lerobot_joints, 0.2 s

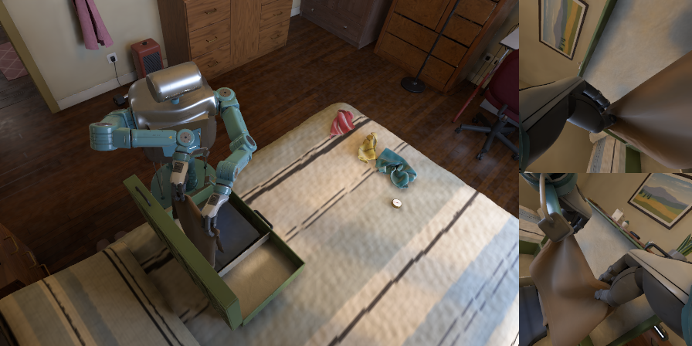R joints 144 16 -104 104 69 -102 116, 603 -95 347, 33 -13 -93, 77 -54 35, 5, tips 14 33 124, 23 52 126, 4 53 125. L joints 102 0 -43 54 49 -58 -12, 781 -32 347, 47 -14 -87, -57 70 -42, 5, tips 17 -36 123, 21 -56 125, 4 -57 125. Torso joints 120. Base. Camera 1327 -154 1409, -54 29 -79, 38 92 7
{"right_j1.pos": 144.0, "right_j2.pos": 15.7, "right_j3.pos": -103.9, "right_j4.pos": 103.5, "right_j5.pos": 69.1, "right_j6.pos": -101.9, "right_j7.pos": 115.8, "right_grip.pos": 5, "right_thumb_x.pos": 13.7, "right_thumb_y.pos": 32.6, "right_thumb_z.pos": 124.4, "right_index_x.pos": 23.4, "right_index_y.pos": 51.7, "right_index_z.pos": 126.1, "right_middle_x.pos": 4.3, "right_middle_y.pos": 53.3, "right_middle_z.pos": 125.4, "left_j1.pos": 102.4, "left_j2.pos": 0.1, "left_j3.pos": -43.3, "left_j4.pos": 54.0, "left_j5.pos": 48.9, "left_j6.pos": -57.7, "left_j7.pos": -12.1, "left_grip.pos": 5, "left_thumb_x.pos": 17.3, "left_thumb_y.pos": -36.5, "left_thumb_z.pos": 123.2, "left_index_x.pos": 21.4, "left_index_y.pos": -55.7, "left_index_z.pos": 125.1, "left_middle_x.pos": 4.0, "left_middle_y.pos": -56.5, "left_middle_z.pos": 124.8, "t1.pos": 120.0, "forward.pos": 0.0, "left.pos": 0.0, "turn_left.pos": 0.0}

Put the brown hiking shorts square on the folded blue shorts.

{"right_j1.pos": 143.7, "right_j2.pos": 16.4, "right_j3.pos": -104.2, "right_j4.pos": 104.2, "right_j5.pos": 68.5, "right_j6.pos": -101.7, "right_j7.pos": 115.8, "right_grip.pos": 0, "right_thumb_x.pos": 17.4, "right_thumb_y.pos": 54.6, "right_thumb_z.pos": 116.6, "right_index_x.pos": 19.9, "right_index_y.pos": 37.1, "right_index_z.pos": 119.9, "right_middle_x.pos": 4.3, "right_middle_y.pos": 47.0, "right_middle_z.pos": 122.0, "left_j1.pos": 102.2, "left_j2.pos": -0.4, "left_j3.pos": -43.5, "left_j4.pos": 53.3, "left_j5.pos": 48.6, "left_j6.pos": -56.9, "left_j7.pos": -12.2, "left_grip.pos": 0, "left_thumb_x.pos": 17.1, "left_thumb_y.pos": -52.6, "left_thumb_z.pos": 117.1, "left_index_x.pos": 20.6, "left_index_y.pos": -43.5, "left_index_z.pos": 120.1, "left_middle_x.pos": 4.4, "left_middle_y.pos": -50.4, "left_middle_z.pos": 121.8, "t1.pos": 120.1, "forward.pos": 0.0, "left.pos": 0.0, "turn_left.pos": 0.0}
